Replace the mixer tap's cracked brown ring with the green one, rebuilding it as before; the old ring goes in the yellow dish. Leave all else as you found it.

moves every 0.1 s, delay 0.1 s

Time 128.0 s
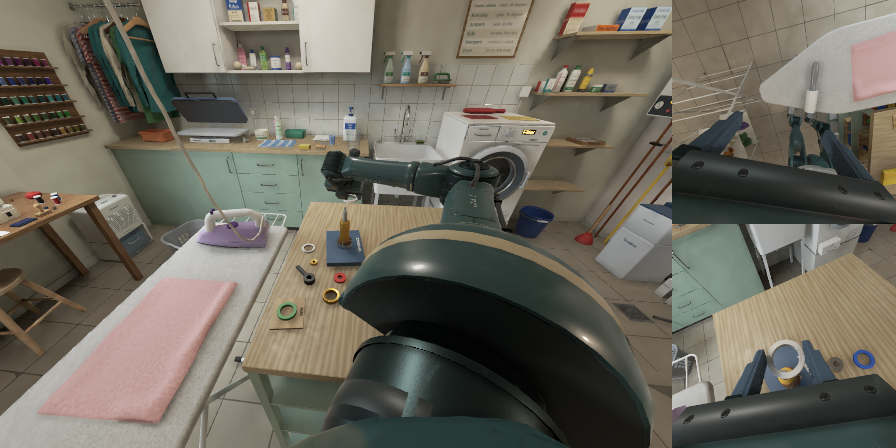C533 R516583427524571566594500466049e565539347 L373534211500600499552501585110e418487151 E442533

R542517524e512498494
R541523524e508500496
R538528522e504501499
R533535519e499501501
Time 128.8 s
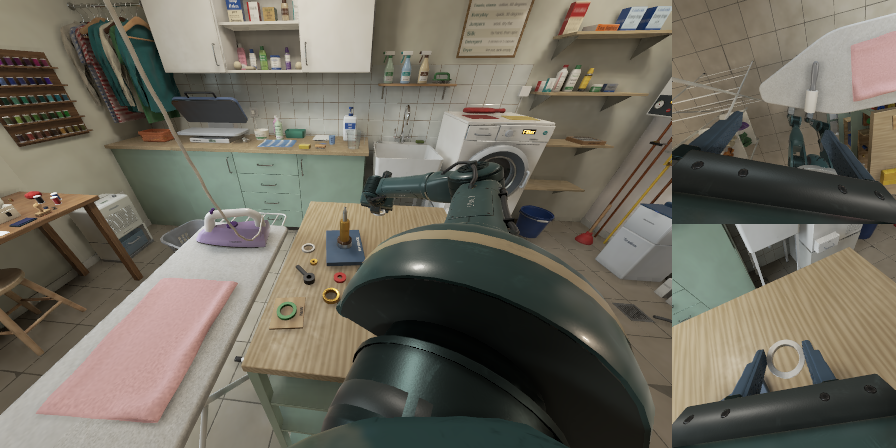C533 R543611443523571566594500466049e564541347 L373534211500600499552501585110e418487151 E442533

R506550504
R503543502
R501535501
R501524500e487511504
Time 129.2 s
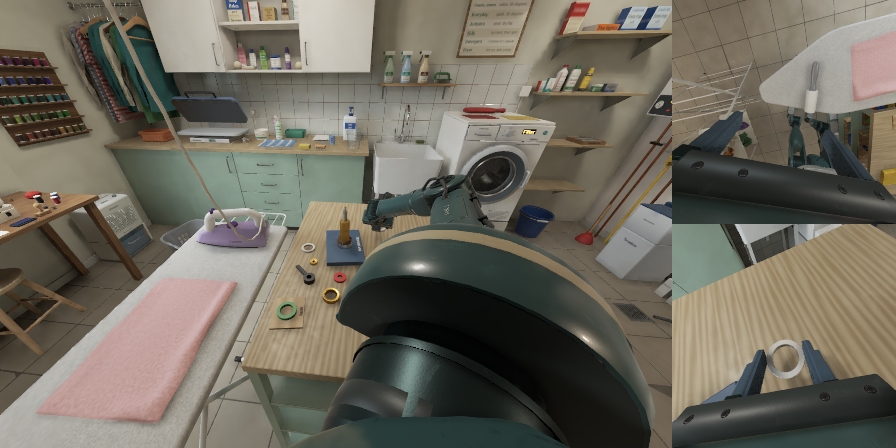C533 R545630444523571566594500466049e556549350 L373534211500600499552501585110e418487151 E442533

R500516499e489505504
R500510500e493504502
R500507500
R500504500500500499500
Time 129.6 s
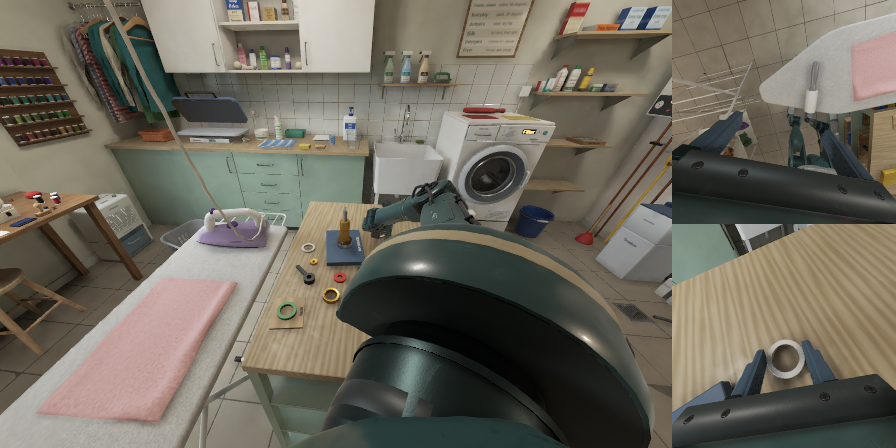C533 R545635444524571566594500466049e553551351 L373534211500600499552501585110e418487151 E442533

hold
hold
hold
R500500500500500500516
hold
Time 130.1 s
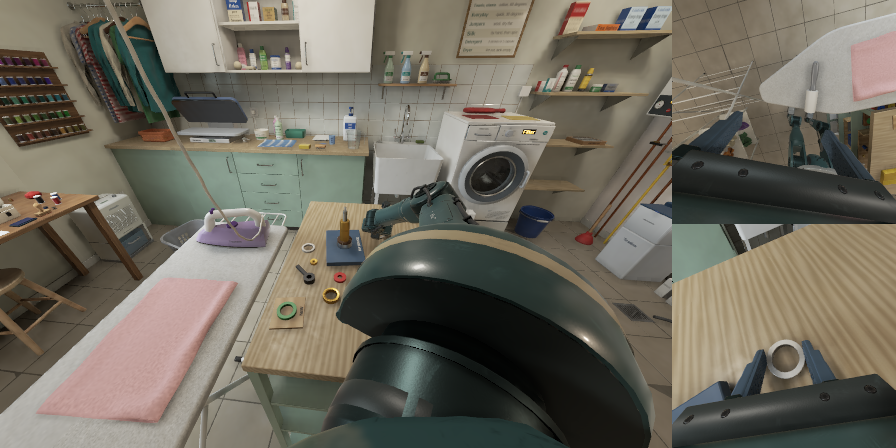C533 R545635444524571566594500466049e553551351 L373534211500600499552501585110e418487151 E442533

hold
hold
R500498498
R497490492
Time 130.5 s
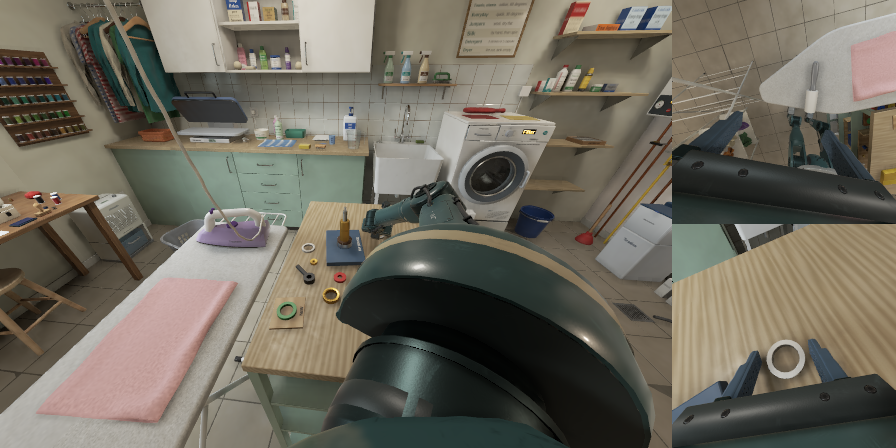C533 R545635444524571566594500466065e553551351 L373534211500600499552501585110e418487151 E442533

R495479487500500500504
R496463487
R497452491
R495447493
